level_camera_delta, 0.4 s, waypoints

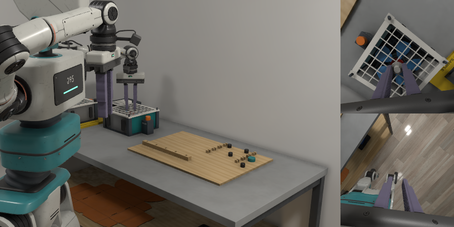R -169 332 1178, 0 100 0, -23 0 -97, 26. L -179 566 2095, 0 100 -1, -100 0 -2, 26. Base. Camera 1521, 0 27 96, 100 -2 0

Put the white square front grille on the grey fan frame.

R500500501500500500500 L500493500501499501502 B499500500
